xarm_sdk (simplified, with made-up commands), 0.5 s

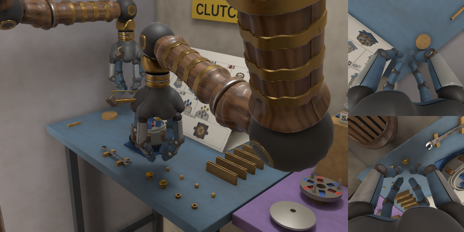R 419 221 900, 0 1 -100, 96 27 0, 30, tips 0 -25 179, 25 0 179, 0 25 179, -25 0 179. L 614 642 933, 0 0 -100, -100 6 0, 26, tips 0 23 179, 23 0 179, 0 -23 179, -23 0 179. Base. Camera -71 -396 1307, 62 70 -36, 75 -66 1
right.set_servo_cartesian([419.2, 221.5, 899.7, 179.7, -0.4, 105.6])
right.set_gripper_position(131)
right.move_thumb(0.0, -24.7, 178.8)
right.move_index(24.7, 0.0, 178.7)
right.move_middle(-0.4, 25.0, 178.5)
right.move_ring(-24.7, 0.1, 178.8)
left.set_servo_cartesian([613.7, 642.2, 933.4, 180.0, 0.2, -93.2])
left.set_gripper_position(114)
left.move_thumb(0.0, 22.8, 179.1)
left.move_index(23.4, 0.2, 178.8)
left.move_middle(0.0, -22.9, 178.8)
left.move_ring(-23.2, 0.3, 178.7)
base.move(0.0, 0.0, 0.0)

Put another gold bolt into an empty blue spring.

right.set_servo_cartesian([400.0, 176.3, 878.0, 180.1, -0.1, 129.3])
right.set_gripper_position(132)
right.move_thumb(0.0, -25.1, 178.5)
right.move_index(24.8, 0.0, 178.7)
right.move_middle(-0.4, 25.1, 178.5)
right.move_ring(-24.8, 0.1, 178.8)
left.set_servo_cartesian([613.8, 642.1, 933.5, 180.0, 0.2, -93.2])
left.set_gripper_position(116)
left.move_thumb(0.0, 22.5, 178.7)
left.move_index(23.5, 0.2, 178.6)
left.move_middle(0.0, -23.3, 178.9)
left.move_ring(-22.8, 0.3, 178.7)
